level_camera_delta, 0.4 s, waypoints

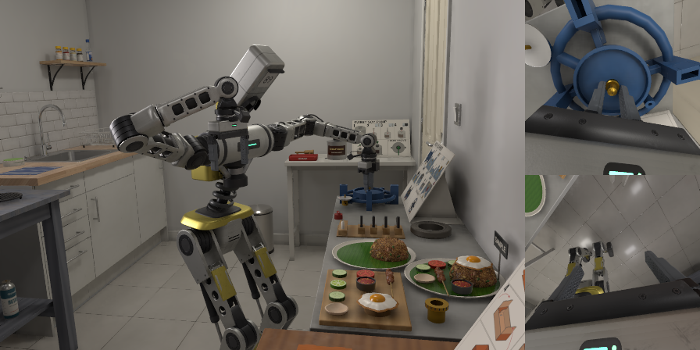R -100 209 1260, 0 100 0, -65 0 -76, 110. L 453 459 1964, 0 100 0, 68 0 74, 25. Base. Camera 534, -1 19 98, 100 4 0

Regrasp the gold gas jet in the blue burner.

R500500500 L500500500500506500485 B500500500
